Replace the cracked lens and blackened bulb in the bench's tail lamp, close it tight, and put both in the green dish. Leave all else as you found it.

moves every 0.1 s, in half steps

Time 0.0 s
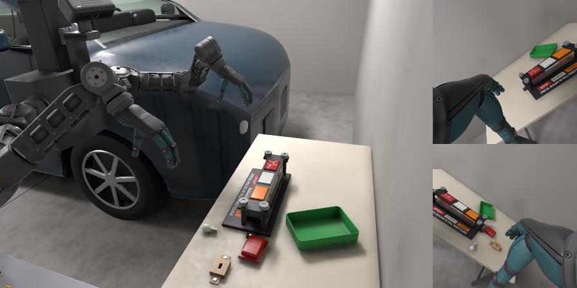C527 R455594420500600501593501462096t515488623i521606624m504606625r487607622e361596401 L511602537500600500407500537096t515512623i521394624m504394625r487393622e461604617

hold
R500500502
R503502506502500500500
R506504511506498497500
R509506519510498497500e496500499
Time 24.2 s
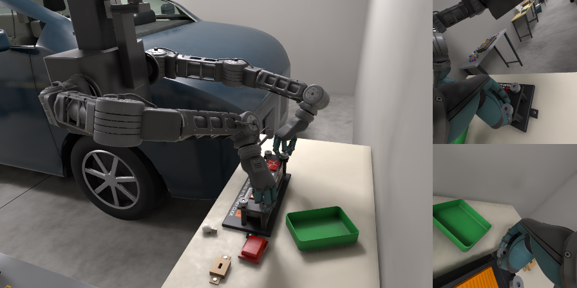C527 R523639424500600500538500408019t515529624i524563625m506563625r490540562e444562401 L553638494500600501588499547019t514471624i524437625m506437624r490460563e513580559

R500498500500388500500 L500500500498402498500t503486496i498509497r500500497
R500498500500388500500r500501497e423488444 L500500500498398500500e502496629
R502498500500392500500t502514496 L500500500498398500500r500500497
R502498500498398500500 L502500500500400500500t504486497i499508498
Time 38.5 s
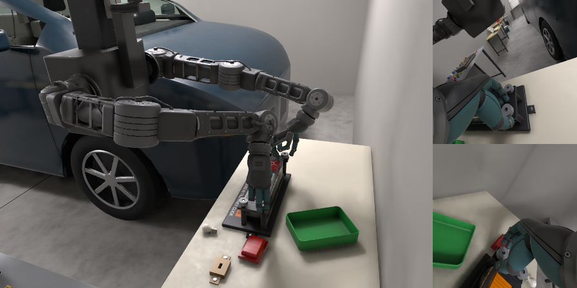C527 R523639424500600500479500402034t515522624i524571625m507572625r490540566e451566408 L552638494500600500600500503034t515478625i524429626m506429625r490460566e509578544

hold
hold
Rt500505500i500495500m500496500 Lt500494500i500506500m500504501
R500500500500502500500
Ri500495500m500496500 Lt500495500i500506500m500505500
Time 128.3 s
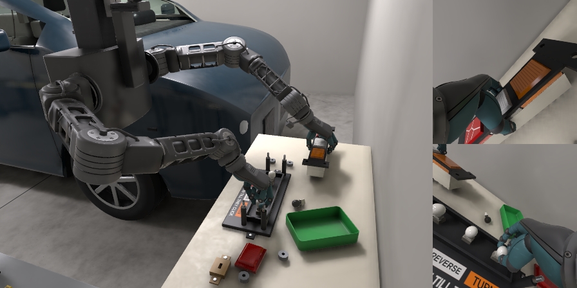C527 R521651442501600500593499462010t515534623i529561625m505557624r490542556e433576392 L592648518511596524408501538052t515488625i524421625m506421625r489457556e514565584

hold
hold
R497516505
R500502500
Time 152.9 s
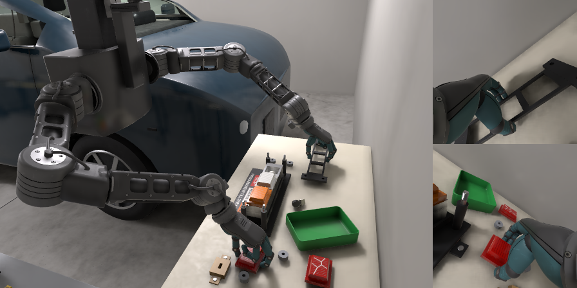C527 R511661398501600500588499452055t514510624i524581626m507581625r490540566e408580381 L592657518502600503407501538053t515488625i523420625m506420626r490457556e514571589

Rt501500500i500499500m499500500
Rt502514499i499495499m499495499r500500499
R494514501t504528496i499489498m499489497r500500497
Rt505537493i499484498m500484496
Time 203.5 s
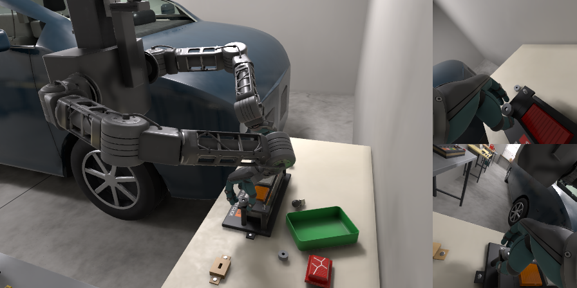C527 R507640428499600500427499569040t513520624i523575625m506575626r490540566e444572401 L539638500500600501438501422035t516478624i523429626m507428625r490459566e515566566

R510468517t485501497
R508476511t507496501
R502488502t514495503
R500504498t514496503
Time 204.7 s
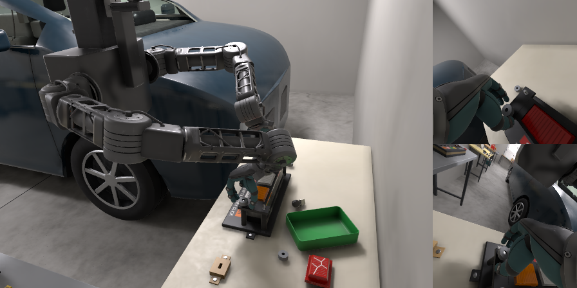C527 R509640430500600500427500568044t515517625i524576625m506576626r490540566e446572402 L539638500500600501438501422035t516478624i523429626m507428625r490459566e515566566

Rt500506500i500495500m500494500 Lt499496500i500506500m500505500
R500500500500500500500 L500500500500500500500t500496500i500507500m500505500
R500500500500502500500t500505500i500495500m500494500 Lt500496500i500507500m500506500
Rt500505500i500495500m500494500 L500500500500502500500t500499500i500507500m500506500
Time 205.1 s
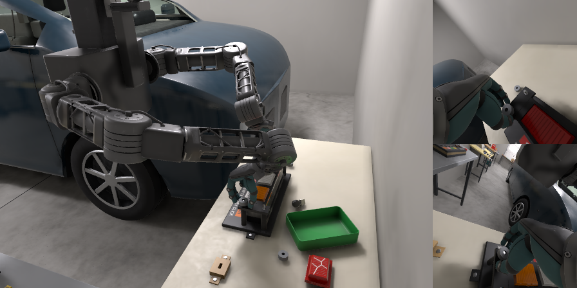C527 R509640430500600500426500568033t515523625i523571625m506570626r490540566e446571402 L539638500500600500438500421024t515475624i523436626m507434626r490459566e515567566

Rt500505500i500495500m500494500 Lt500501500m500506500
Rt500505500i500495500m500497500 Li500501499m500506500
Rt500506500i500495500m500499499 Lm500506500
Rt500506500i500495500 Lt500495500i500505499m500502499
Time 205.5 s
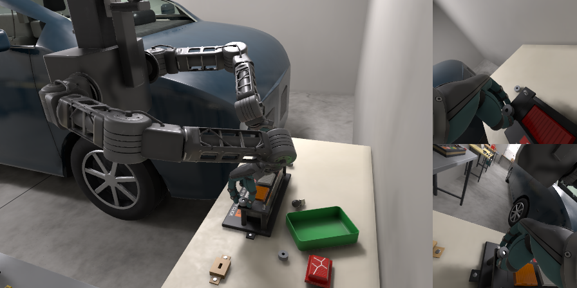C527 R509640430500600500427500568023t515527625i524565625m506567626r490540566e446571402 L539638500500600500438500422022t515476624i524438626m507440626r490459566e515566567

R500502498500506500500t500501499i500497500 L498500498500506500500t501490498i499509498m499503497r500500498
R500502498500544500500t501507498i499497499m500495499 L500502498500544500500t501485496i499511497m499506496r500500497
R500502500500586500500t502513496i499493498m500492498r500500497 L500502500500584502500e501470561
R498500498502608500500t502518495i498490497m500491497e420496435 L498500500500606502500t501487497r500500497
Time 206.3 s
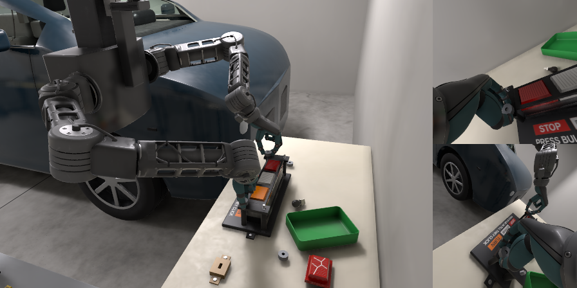C527 R508640430498600499525501597017t510532624i526563625m506566625r490540561e422570385 L539638500500600501402500520018t516472624i525439626m506440625r490459560e513560591

R508498499501596496500t509516495r500501497e442464476 L498502502500602502500t499484495i497514495r500499497e478494574
R512498496501584494500t512516495e458458486 L499502504500592502500
R515496494499576494500t505515495i496496498r500501498e475460493 L499502504500580502500
R511498494500568498500e488456500 L499502504501570504500t500486496m500511495r499499499
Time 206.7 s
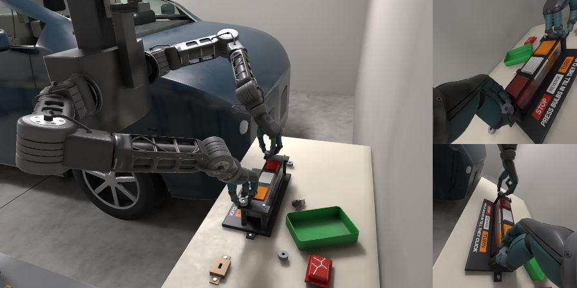C527 R508640431499600500576501565013t522534623i524560624m505565625r490541558e413562382 L539638500501600500435500576017t516471624i526439626m506439626r490458557e509558602

R507496493500562498500t492515495i498493498r500501498e494472501 L499504504501562504500
R505498493500558498500e494498499 L499504504500558502500
R505498493500560498500e491520495 L499502504500558502500e500532512
R505498491498564498500t492515494i499495498r500501500 L499502504500560502500
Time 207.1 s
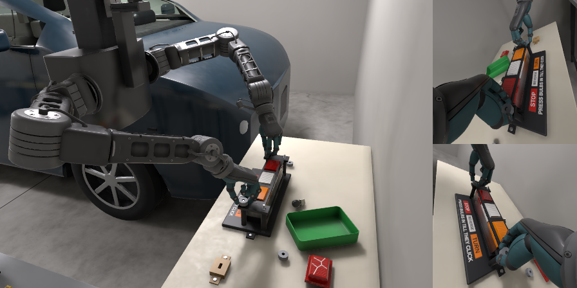C527 R508640431499600501596501528014t519533624i524559624m505565625r490542556e411561381 L539638500501600500473500596017t515471624i526439626m506438626r489458556e509559604

R505498489498572498500 L499502504501566504500
R505498489498580498500 L499502504502572502500
R505498489498590500500e542508514 L499502504502580502500t502487496i496516494r500499499
R505498489500600500500e562504525 L499502504502588502500
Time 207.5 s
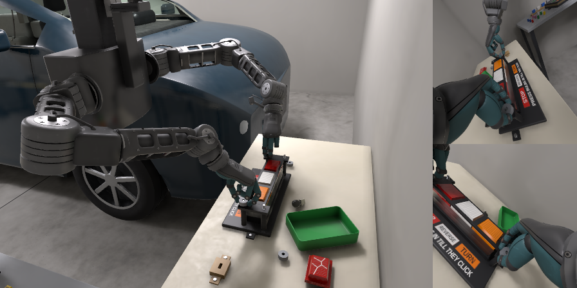C527 R508640432499600501597501474014t516533624i524559624m506566625r490543556e416564383 L539638500501600500523500597017t514471624i526439626m506438626r489457556e510569601

R502498488498608500500t495515495i499497499m500489496e576506534 L501502506503598504500e518530431
R500498488498612500500e583510543 L501502506503606504500
R499500490498614500500e586506552 L501502506502610502500
R497500490498606502500e576506552 L501500506500602502500
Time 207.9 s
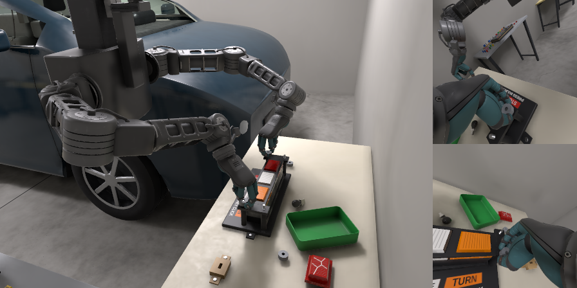C527 R510640431501600501551501414014t516533624i524559624m506566625r490543556e433565392 L539638499501600499582500557017t515471624i526439626m506439625r489457555e514574583

R493500493498566502500t494516494e545502534 L501500506502564502500
R491500495498526502500e514500510
Lt499485496m500509496
R491500495
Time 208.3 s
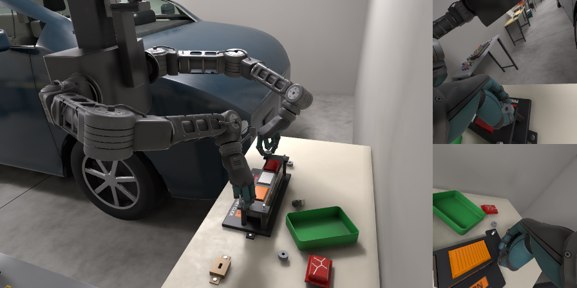C527 R510640431501600501524500403015t516533624i525559624m506566625r490543556e439566396 L539638499500600499595500531017t518472624i525439626m506440625r489457555e515574575

R491500495498510502500t501515495i498496499 L501500508502510500500t498486496i496514495
R491500495500544502500 L501500508502544500500t498488497i496513496m500508497
R491500495500568502500t500513496i498497499m500491497 L503500508502568502500t497488497
R492500497498552502500t497512496i498497499 L503500506502552502500t497489497m500507497
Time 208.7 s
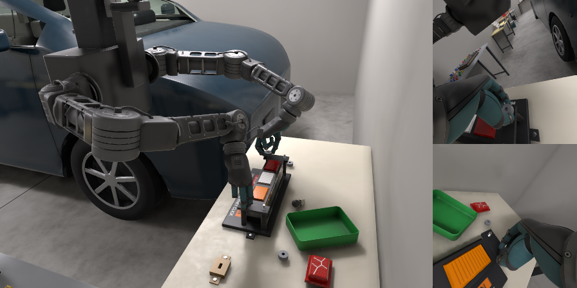C527 R510640430501600501499501400014t519533624i524559625m506565625r490543556e442569399 L539638500500600499600500506018t519472624i524439627m506439626r489457555e515574568

R492500499499522504500m500492498e512500510 Lt495490497
Rt496512496i499498499 Lt493491497i498513496
Rt496511496 Li498513495
Rt497508497i499498499m500495498 Lt493491497
Rt499502500i500499500m500498500
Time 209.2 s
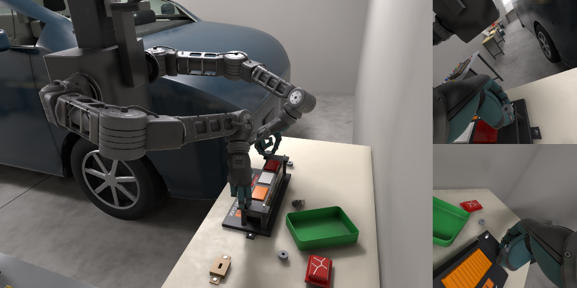C527 R510640430500600500489500401016t518532624i524560625m506565626r490543556e444569401 L539639500500600500600500497018t519472624i523439626m506439625r489457555e514575566

R492500499500502502500t500499500i500501500m500502500 Lt492491497i499512496
Rt500497500i500503500m500504500
R496502501500490500500t498496500i499505500m500506500
R500500500498452500500t496492500i499509500r500498505
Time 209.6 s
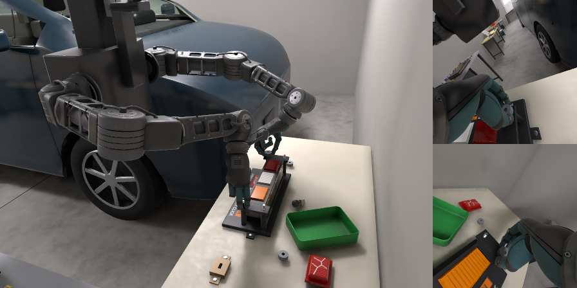C527 R509640430500600500491500400023t520528624i524564625m506569626r490543556e443569400 L538639500500600500600500497018t516473624i524440626m506439625r489457555e514575566

R502500500498414500500t495492500i499508500r500497506e452476458
R502500500498396500500t497495500r500498507 Le500496498
R502498498498392500500t499499500r500500505
R502498500500392500500e420484451
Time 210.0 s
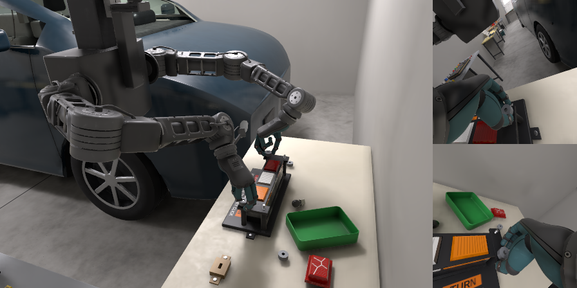C527 R509640430500600500555500417035t515521624i523572625m506572626r490540564e432564391 L538639500500600500600500497018t516473624i524440626m506439625r489457555e514574566

R502498500500402500500i500499501r500500502
R503498504500440500500m501499499
hold
R507500505500496500500
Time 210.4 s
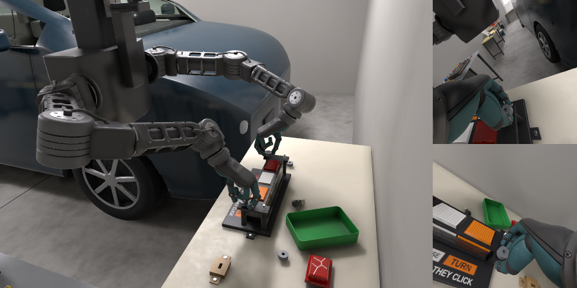C527 R509640430500600500586500450034t515522625i523571626m506571625r490540566e422563385 L538639500500600500600500497018t515473624i524440626m506439625r489457555e514574566

Ri500500499
hold
hold
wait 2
R504500499
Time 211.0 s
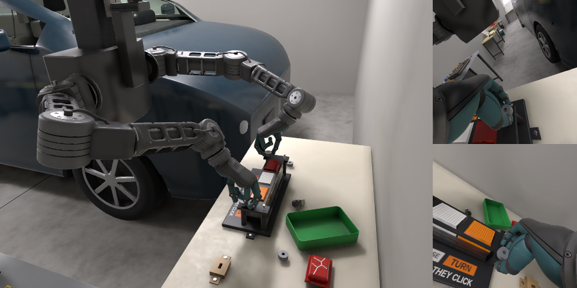C527 R509640430499600500587500450034t515522625i523571625m507571625r490540566e422563385 L538639500500600500600500497018t515473624i524440626m506439625r489457555e514574566

hold
hold
Rt500502500
Rt500505500i500496501m500496501
R502498500500502500500t500505500
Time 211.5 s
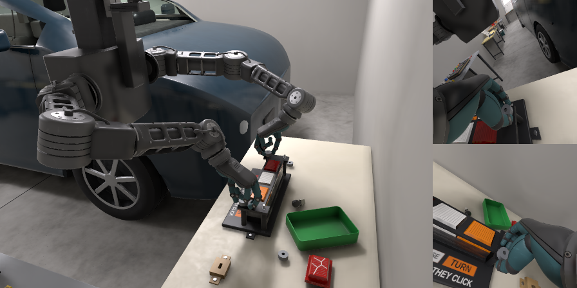C527 R509640430500600500587500450032t515524625i523571625m507571625r490540566e422563385 L538639500500600500600500497018t515473624i524440626m506439625r489457555e514574566

Rt500505500i500495500m500495500
R502500500500500500500t500505500i500493500m500494500
R502500500t499500500i500494500m500494500
Rt500499500i500494500m500494500
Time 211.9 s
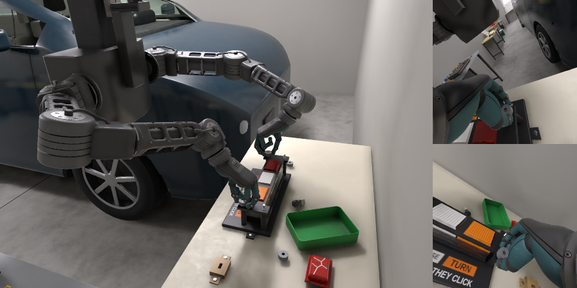C527 R509640430500600500586500449022t515527625i524564626m507564626r490540566e422563385 L538639500500600500600500497018t515473624i524440626m506439625r489457555e514574566

Rt500502499i500498499m500498499
R500500500500504500500t501510497i500496498m499497498
R500500502502532500500t501518496i499493498m499494497r500500497
R502500502502564500500t501521494i498490497m499491496e550502527
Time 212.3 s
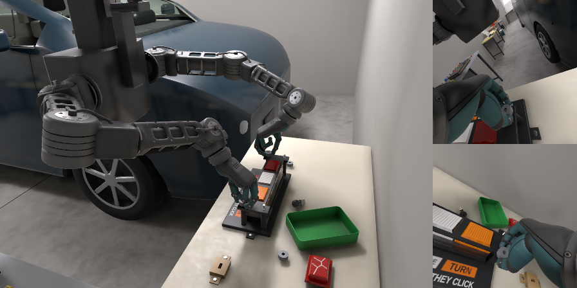C527 R509640430500600500578501437018t514529624i524563626m506562625r490540564e423563386 L538639500500600500600500497018t515473624i524441626m506439625r489457555e514574566

R504500501502582500500i498489497r500500497
R502500500500586500500t505519494r500500497
R502500500500586500500t508519494m500491496e560514540
R502500500500580500500t510519494r500500497
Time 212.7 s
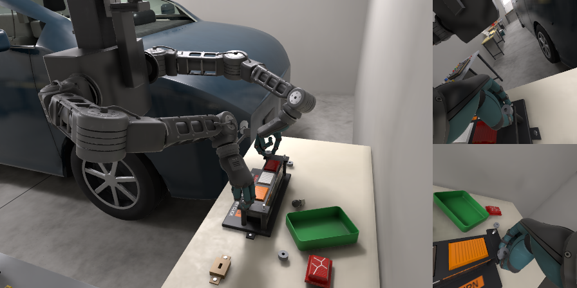C527 R509640430500600500529500404017t509530624i524561625m506562625r490540561e436566394 L538638500500600500600500497018t515473624i524441626m506439625r489457555e514574566

R502500500500550500500
R502500500500520500500t512519495m499490496r500501497
hold
Rt514519495r500501498
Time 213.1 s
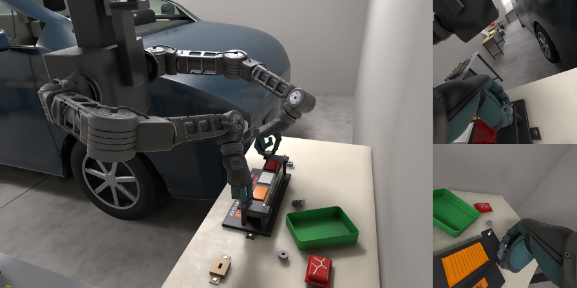C527 R509640430500600500514500401017t509530624i524561625m506563625r490541557e440567397 L538639500500600500600500497018t515473624i524441626m506439625r489457555e514573566

R502500500500506500500t514518495m500491497r500501499
R502500500500540500500t514515496i498493498m500492497r500501499e523508519
R502500502500570500500t513514497r500501499e539508535 Lt495490497i498509497m500508497
R502500502500556500500t512513497i498494498m500493497r500501499
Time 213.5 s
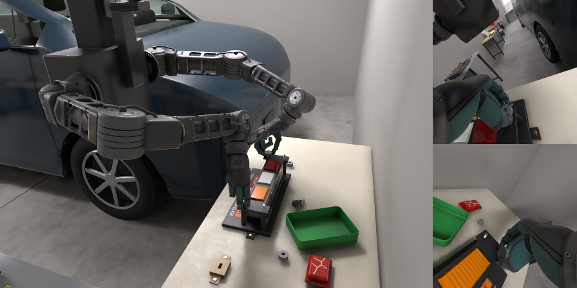C527 R509640430500600499484499401017t515529624i525561625m506563626r490542556e444568401 L539639500500600500600500497018t515473624i524440626m506439625r489457555e514574566

Rt508512497m500494498
Rt506510497i498495498
hold
R500502500500502500500t504508498i498496499m500495498
Rt501503500i500499500m500498500
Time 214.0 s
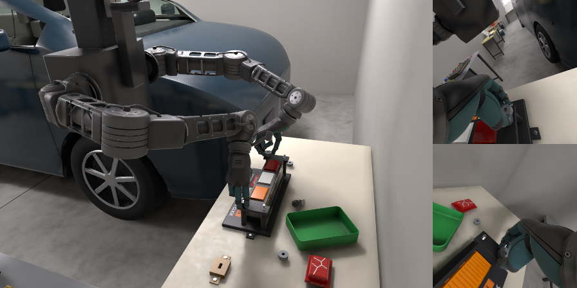C527 R509640430500600499479499402018t515529624i524561625m506563625r490543556e445569402 L539639500500600500600500497018t515472624i523440626m507438625r489457555e514574566

R500500502502502500500t500499500i500501500m500501500
Rt500497500i500503500m500504500
R500502500500492500500t500495500i500505500m500505500
R500500500500456500500t500493500i500510500m500508500r500498504e484482484
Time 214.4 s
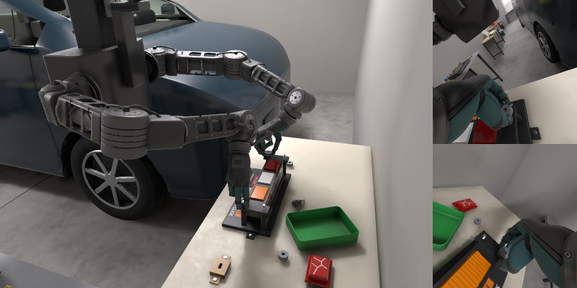C527 R509640430500600500484500401026t515525625i525564625m506568626r490543556e445569402 L539639500500600500600500497018t515472624i523440626m507438625r489457555e514574566

R502500500500418500500t500496500i499511500r500497506
R502500498498398500500i499510500m500502500r500497507
R502500498498394500500i499506500r500499506e434474451
R502498500500392500500i499503500
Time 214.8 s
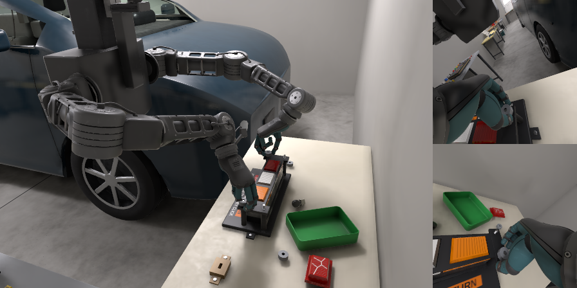C527 R509640430500600500553500415037t514522625i523576625m506572626r490540564e435563393 L538639500500600500600500497018t515472624i523440626m507439625r489457555e514574566

R502498500500400500500t501501500i499500500
R502498502500436500500i500498500r500501501
R505498505500474498500i501496500m501499499
Ri501496500
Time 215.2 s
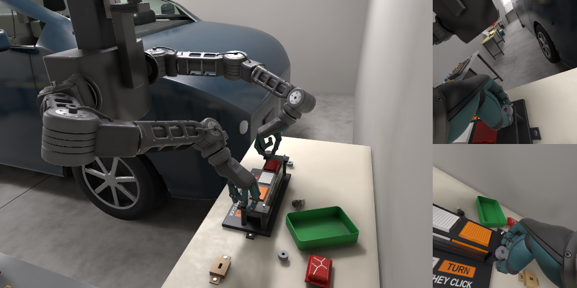C527 R508640429500600499581500441035t515522625i524574625m505572626r490540566e424562386 L538639500500600500600500497018t515473624i523440626m507439625r489457555e515574566

Ri501496500
hold
Ri500499500
hold
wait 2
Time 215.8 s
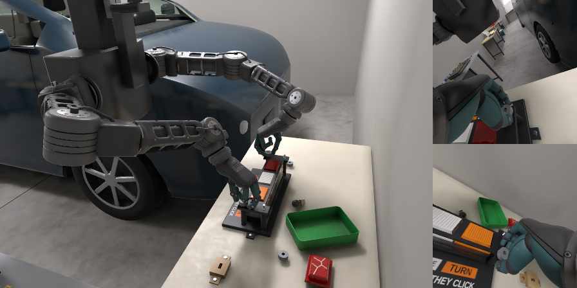C527 R509640430500600500581500441033t515522625i524571625m506571625r490541566e424562387 L538639500500600500600500497018t515473624i523440626m507439625r489457555e514574566

hold
Rt500505500i500495500m500496500
hold
Rt500505500i500495500m500496500
Rt500505500i500495500m500496500
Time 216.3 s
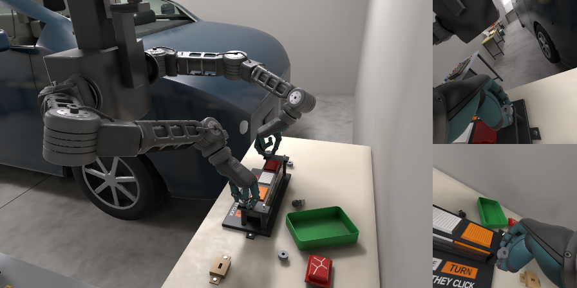C527 R509640430500600500581500441024t515527625i524565625m506567625r490541566e424562387 L538639500500600500600500497018t515473624i523440626m507439625r489457555e514574566

Rt499500500i500495500m500496500
Ri500495500m500496500
Ri500499500m500496500
R502500500500504500500m500495500e507492503
R502500500500522500500t500505499i499497499m500499499
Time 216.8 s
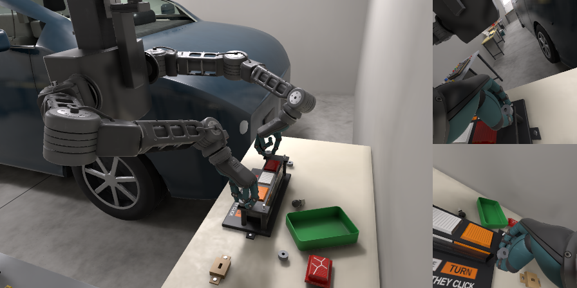C527 R509640430500600500580500440021t515526625i524562626m506563626r490541566e425562387 L538639500500600500600500497018t515473624i523440626m507439625r489457555e514574566

R502500500502544500500t501511497i499494498m500498498r500500498
R502502500502556500500t501515496i499492498m500495497r500500497
R500500500500554500500t502514496e540504525
R500500500500536500500t504514496m499492497r500500497
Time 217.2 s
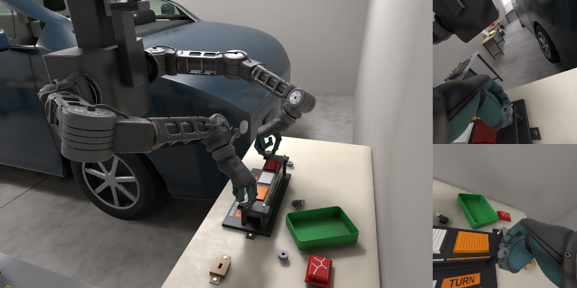C527 R509640430500600500555500417018t512529624i525560625m507564625r490541563e432563391 L538639500500600500600500497018t515473624i523440626m507439625r489457555e514574566

Rt506515496i498493498m499491497r500500497
Rt507517495i498492497m499490496
Rt508518495i497491497r500501497
R502500498500506502500
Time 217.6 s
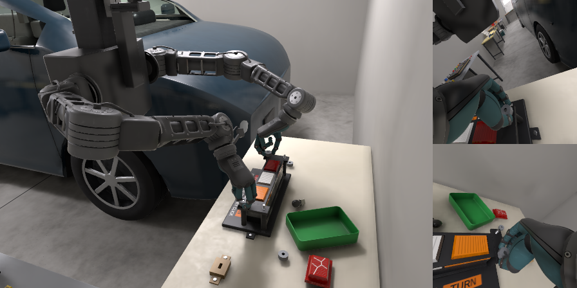C527 R509640430500600500550500413017t512529624i525560625m506563625r490541560e433563392 L538639500500600500600500497018t514473624i523440626m507439625r489457555e514574566

R502500498500538502500r500501497
R500500498500568500500
R498500498500556500500e536508529
Rt511518495r500501499
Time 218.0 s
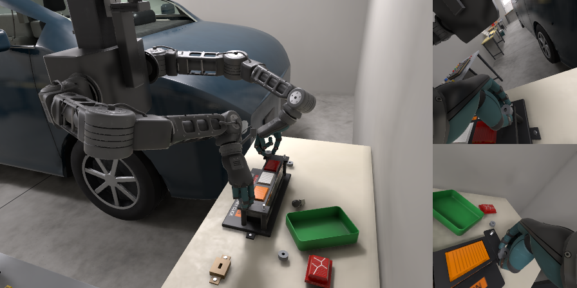C527 R509640430500600500519500402017t509530623i524560625m506563625r490542557e440565397 L539639500500600500600500497018t514472624i523440626m507438625r489457555e514574566

R498500498500506502500 Lt497491498i499509497
hold
hold
Rt510513497i498493498m500493498 Lt497493498i499507498m500507497
Rt503505499i499497499m500498499 L504500501500502500500t499498499i499502499m500503499
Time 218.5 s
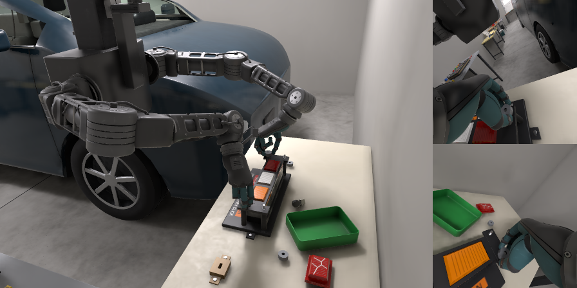C527 R509640430500600500517500401017t511529624i524561625m506563625r490543556e440565397 L539639500500600500600500497018t514473624i524440626m507438625r489457555e515574566

Rt500499500i500501500m500501500 Lt500501500i500499500m500499500
R500498500t500497500i500503500m500504500 L504496501502498500500t500503500i500497500m500497500
R503480495t500495500i500505500m500506500 L509476505t500505500i500496500m500495500
R510460486500494500500t503486500i501517499m500514500r500498504 L513458508502492500500t500514500i499481499m500484499r500502504
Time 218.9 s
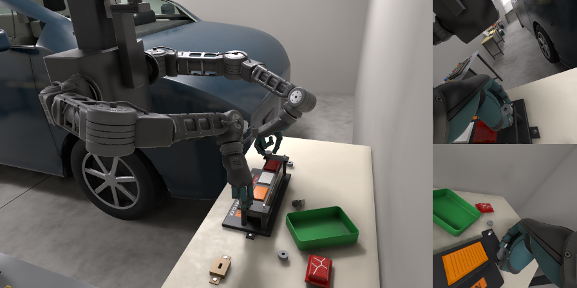C527 R509639430499600500517500401024t510526624i525564626m506566625r490543556e440564397 L539637501500600500600500497026t515475624i524436626m507433626r489457555e515574566

R527462462500468500500t503488500i499515499m500511500r500499505 L522462511500464500500t500509501i499483499m499484499r501503506e501480536
R541478436500440500500t503493500i499509500r500499505 L527480516500428500500i499489499m499491499r501502507e505488562
R550494414498422500500t502499500r500499506 L534494523500406500500i500499500m500499500r500501506e499494591
R555504407498418500500m501501500 L538500527500398500500m500503500r500500505e496498598
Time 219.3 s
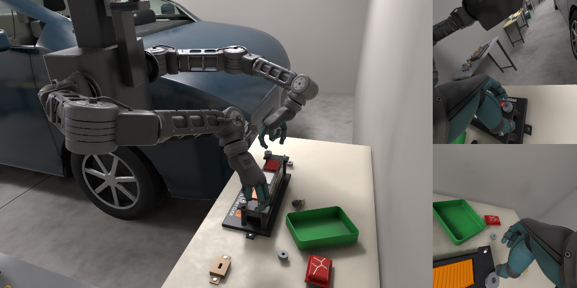C527 R517634418499600500550501413047t514515624i524578625m506577625r490541562e431560391 L545631504501600500592499539049t514485625i523421625m506420625r490460563e515571578

R553528408498422500500 L540502527500394502500e488498601
R550548414500428498500 L542502526498394500500m500501500e482490602
R540566430500438498500r500500501 L544514528500396500500
R531568447500448498500 L543526530500396500500
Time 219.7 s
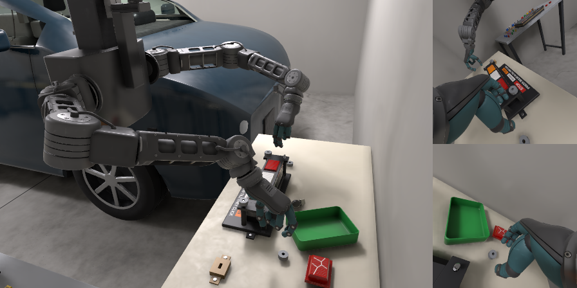C527 R527643401499600500586501449047t514516624i524578626m507578625r490540566e424565386 L554633510500600501541499591048t515484625i524422626m506422625r490459566e511570597

R521554465500468498500t501500500 L545542530500396500500e477490566
R513540478500486498500 L544558528500400498500e480484547
R507520491 L536556523500412498500e490482526
L524546515500430498500e495480509
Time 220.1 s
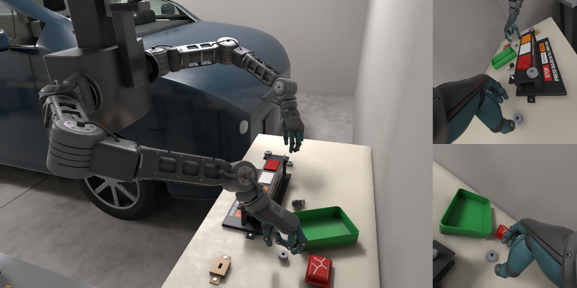C527 R530651396500600500593500462047t515516624i524578626m507578625r490540566e425569387 L562643516500600501472499596048t515484625i524422626m506422625r490459566e508567608

R500502500 L518536510500458500500e501486496
L513532506500482500500
L507518505500494500500
L502510502
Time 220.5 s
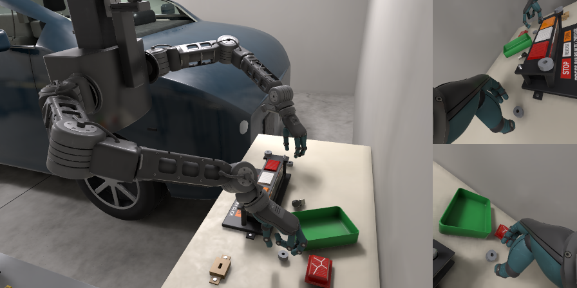C527 R530651396500600500593500462047t515516624i524578626m507578625r490540566e425569386 L565649517500600500454500589048t515484625i524422626m506422625r490459566e508566607

hold
hold
hold
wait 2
L497500496
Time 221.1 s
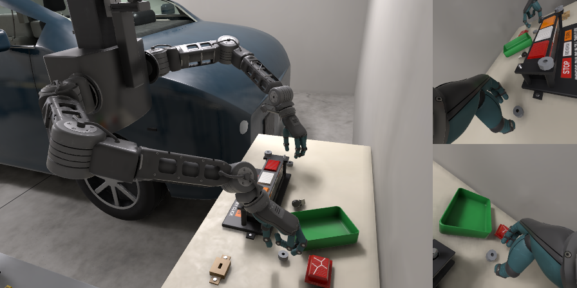C527 R530651396500600500593500462047t515516624i524578626m507578625r490540566e425569386 L565649517500600500454500589048t515484625i524422626m506422625r490459566e508566607

R498500500
hold
hold
hold
R505514507t500505500i500495500m500496500 L493516495t500495500i500506500m500505500
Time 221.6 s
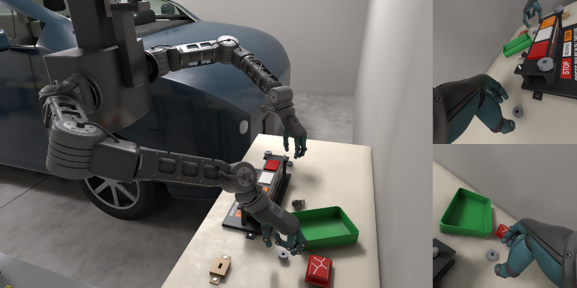C527 R530651396500600500593500462047t515516624i524578626m507578625r490540566e424569386 L565649517500600500454500589048t515484625i524422626m506422625r490459566e508566606

R508528515 L488530490
R508538517i500494500m500496500 L486540490t500495500i500506500m500505500
R505536509t500504500i500494500m500496500 L493536493t500495500i500506500m500505500
R503534504i500494500m500496500 L496534499t500495500i500506500m500505500
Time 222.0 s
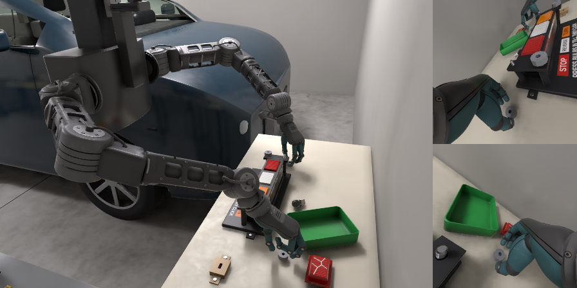C527 R531658399500600500593500462036t515521624i524571626m507573625r490540566e427573388 L563656515500600500454500589035t515479625i524430626m506428625r490459566e509569604

R500528500t500503500i500494499m500496500 L498528500t500495500i500506500m500505500
R500518500500498500500t500503500i500494500m500496500 L500516500500498498500t500494500i500506500m500505500
Rt500504500i500495500m500496500 Lt500494500i500506500m500505500
R500500500500500500500i500496500m500496500 L500500498500500500500t500494500i500506500m500505500
